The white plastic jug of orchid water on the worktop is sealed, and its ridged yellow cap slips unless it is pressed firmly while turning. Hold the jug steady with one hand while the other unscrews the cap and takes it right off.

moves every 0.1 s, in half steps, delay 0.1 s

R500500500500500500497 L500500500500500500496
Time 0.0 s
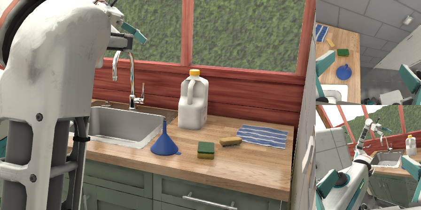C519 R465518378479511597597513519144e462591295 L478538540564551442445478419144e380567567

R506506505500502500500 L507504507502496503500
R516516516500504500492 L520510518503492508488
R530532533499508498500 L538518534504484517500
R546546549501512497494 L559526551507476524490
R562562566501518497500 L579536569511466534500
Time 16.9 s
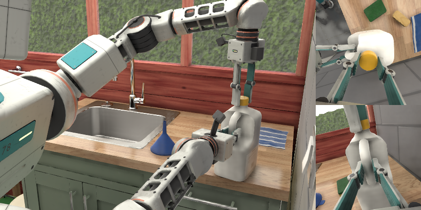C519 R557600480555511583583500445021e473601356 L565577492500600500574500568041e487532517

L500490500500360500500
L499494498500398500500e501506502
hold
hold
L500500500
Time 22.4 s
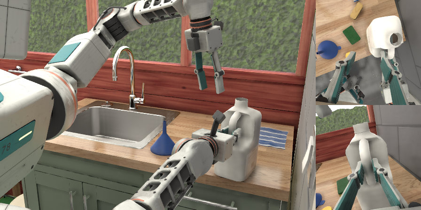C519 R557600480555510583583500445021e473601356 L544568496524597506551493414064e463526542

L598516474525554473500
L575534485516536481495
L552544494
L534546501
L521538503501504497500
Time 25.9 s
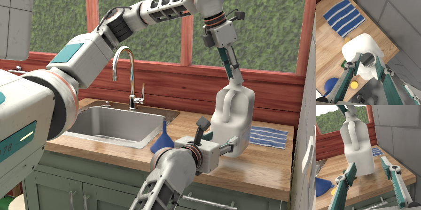C519 R544598460555511583583500445062e470613334 L561562507540591511524501403037e466526540

L461486638499490498500e449540567
L462490640500490500500e450542561
L461486638498490497500e447540558
L460484636499490496500e447540553
L460486639499488496500e450536547
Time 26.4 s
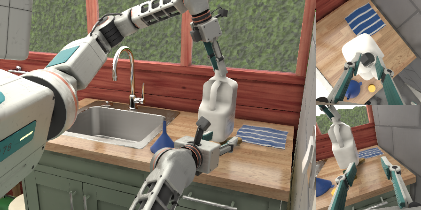C519 R544598460555511583583500445062e469613334 L553562536539591513530501405037e456533553

L461486638501488497500e451532538
L463484637499488496500e456534535
L460484636499490496500e463530530
L461482638499490496500e464526525
L460482636501490497500e472522519
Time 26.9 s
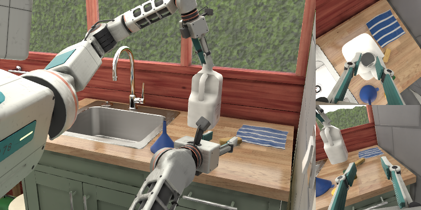C519 R544598460555511583583500445062e469613334 L546562565538591516538500407037e447540561

L463484627501490497500e476518514
L467490615502490496500e480518514
L472498594502492496500e484520511
L478504571502494496500e484522511
L484514545501496497500e486526512
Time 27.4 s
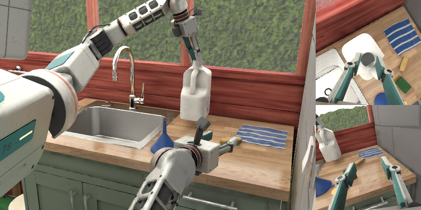C519 R544598460555511583583500445062e469613334 L540564590537591518543500410037e443545564

L489520522e487530513
L491524508e490534514
L493528500e492532513
L496526498e492532510
L495520496e494528509
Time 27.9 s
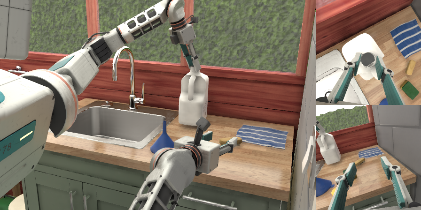C519 R544598460555511583583500445062e469613334 L539573595537591519545500411037e442553568

L493510497e493524507
L493504497e496516505
L495498496e497508502
Le496502501
hold
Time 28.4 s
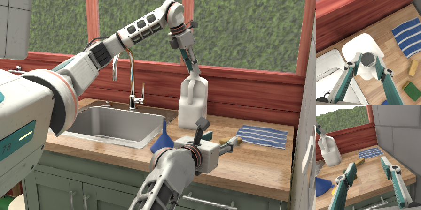C519 R544598460555511583583500445062e469613334 L538576595538591519545500411037e441558569

hold
hold
hold
hold
hold
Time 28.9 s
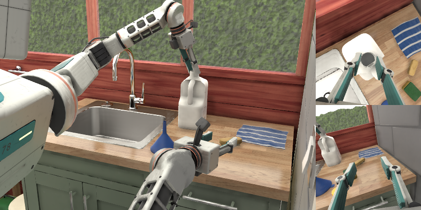C519 R544598460555511583583500445062e469613334 L538576595538591519545500411037e441558569

R499494498
hold
hold
L499496498
hold
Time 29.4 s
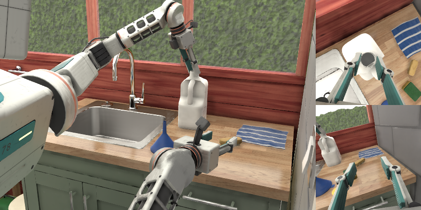C519 R544598460555511583583500445062e469613334 L538576595538591519545500411037e441558569

hold
L502506499500500500529
L500500500500500500532
L493486497
L485466493500500500530
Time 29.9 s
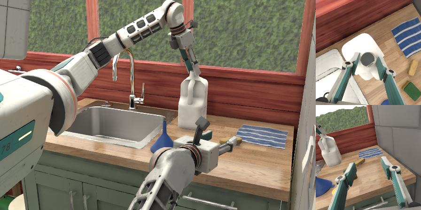C519 R544597460555511583583500445062e469613334 L538576595538591519545500411055e441558569

L475440488
L467422484500500500503
L467424484500500500500
L471436486
L482458491
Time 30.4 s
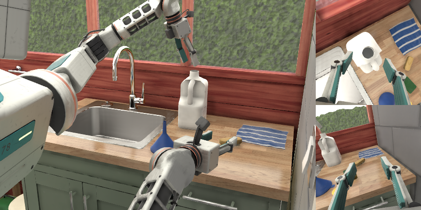C519 R544597460555511583583500445062e469613334 L533564592538591519545500411077e439551568

L489478495
hold
hold
hold
hold
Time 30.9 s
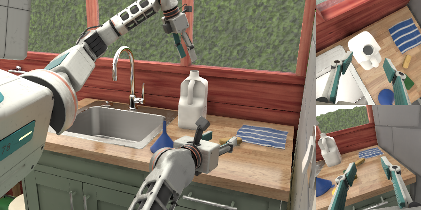C519 R544597460555511583583500445062e469613334 L531561591538591519545500411077e437548567

hold
hold
hold
hold
hold
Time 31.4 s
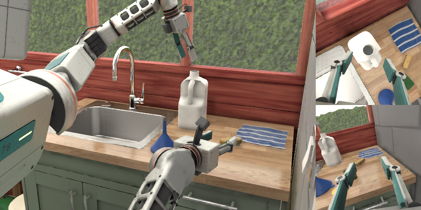C519 R544597460555511583583500445062e469613334 L531560591538591519545500411077e437547567

done
